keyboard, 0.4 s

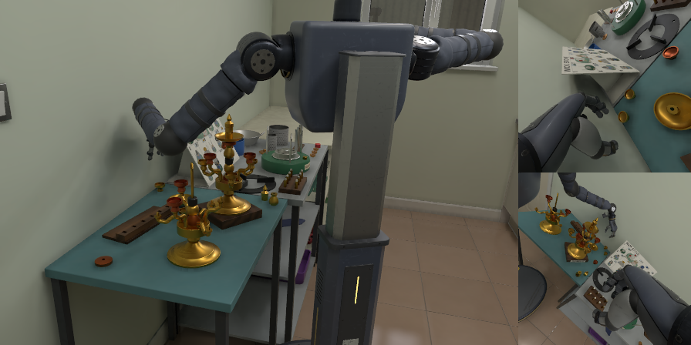R 328 226 1536, 0 100 0, -100 0 7, 25, tips 15 19 124, 15 74 125, 6 44 74, -10 40 66, -21 40 59. L -372 478 1547, -23 97 8, -36 -1 -93, 53, tips 15 -13 125, 24 -80 126, 6 -81 126, -10 -40 66, -21 -39 59. Base. Camera 656, 1 33 94, 100 -3 0

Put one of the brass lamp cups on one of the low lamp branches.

R> x1 L> a8 f66 w52 i1 q6 j3
